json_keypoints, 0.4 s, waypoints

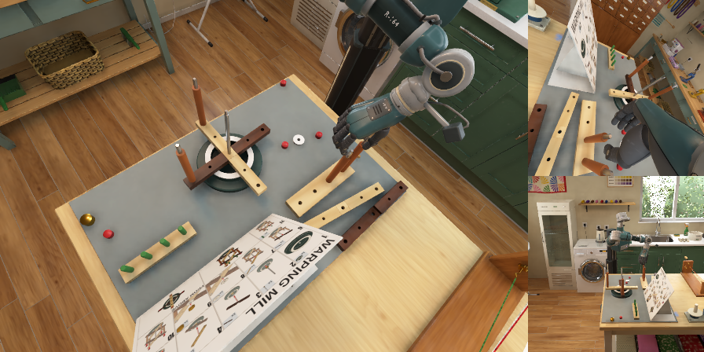R 574 -183 229, -3 12 -99, 25 -96 -12, 36, tips 15 21 124, 21 73 126, 4 72 125, -13 73 122, -28 75 109. Base. Camera 909 -408 726, -42 3 -91, -10 99 9
{"arm": {"points": [578.2, -197.3, 348.2, 566.8, -156.3, 232.5, 581.2, -210.5, 225.7], "thumb": [15.3, 21.1, 123.9], "index": [21.1, 72.8, 125.8], "middle": [4.0, 72.4, 125.0], "ring": [-12.5, 73.4, 122.1], "little": [-27.7, 75.2, 109.0]}, "base": [0.0, 0.0, 0.000]}

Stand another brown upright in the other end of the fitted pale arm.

{"arm": {"points": [577.4, -195.4, 241.6, 566.9, -154.1, 125.9, 581.4, -208.5, 119.1], "thumb": [15.1, 20.6, 124.3], "index": [21.1, 72.8, 125.7], "middle": [4.0, 72.4, 124.9], "ring": [-12.6, 74.2, 122.1], "little": [-27.6, 75.6, 109.0]}, "base": [0.1, 0.1, 0.000]}
